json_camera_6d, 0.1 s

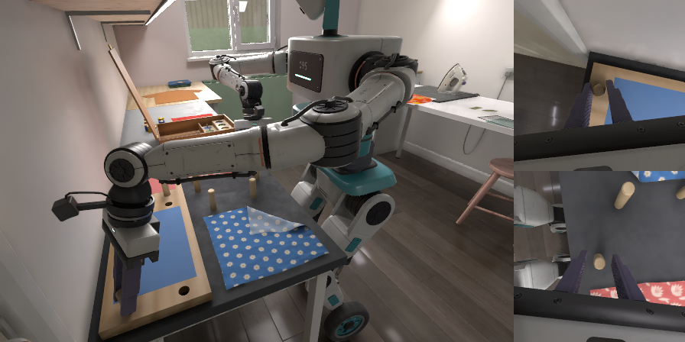R -2 -14 904, 6 96 26, -99 9 -10, 46. L -238 233 463, -20 94 28, -68 -34 65, 27. Base. Camera 475, -3 -87 -49
{"right": {"position": [-0.002, -0.014, 0.904], "rotation": [0.124, 0.248, -0.961, -0.990, 0.091, -0.104], "gripper": 0.046}, "left": {"position": [-0.238, 0.233, 0.463], "rotation": [-0.708, 0.064, -0.704, -0.679, -0.338, 0.652], "gripper": 0.027}, "base": [0.000, 0.000, 0.000]}

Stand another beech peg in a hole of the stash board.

{"right": {"position": [-0.002, -0.014, 0.904], "rotation": [0.123, 0.247, -0.961, -0.991, 0.089, -0.103], "gripper": 0.014}, "left": {"position": [-0.238, 0.234, 0.464], "rotation": [-0.708, 0.063, -0.703, -0.678, -0.338, 0.653], "gripper": 0.032}, "base": [0.000, 0.000, 0.000]}
